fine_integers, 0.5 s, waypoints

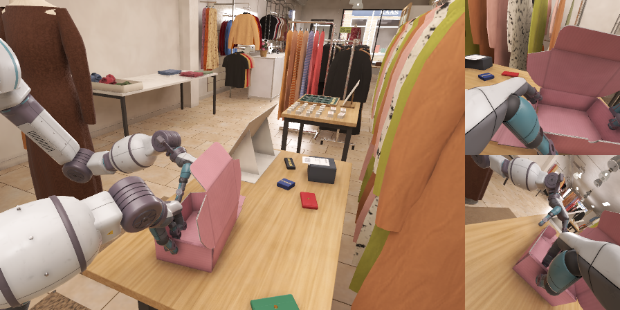R 747 -127 66, 22 9 -97, 15 98 12, 0, tips 23 44 152, 25 74 154, 9 55 79. L 782 102 74, 10 -68 -72, -99 -5 -9, 118, tips 21 12 152, 30 -126 155, 6 -128 155. Base. Camera 885 -743 581, 0 92 -38, 100 1 4
74721,-12674,6624,2354,29116,1530,8,2259,4427,15211,2485,7405,15402,904,5544,7907,78243,10193,7439,18244,-17991,8229,11846,2105,1155,15249,2952,-12613,15473,551,-12850,15460,0,0,0

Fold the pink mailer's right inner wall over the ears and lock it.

74738,-12784,7004,2482,28882,2744,0,2578,7429,13930,2987,4239,13906,903,5553,7967,78236,10171,7334,18242,-17949,8180,11900,2118,1103,15302,2663,-13157,15289,752,-12895,15460,11,-3,1
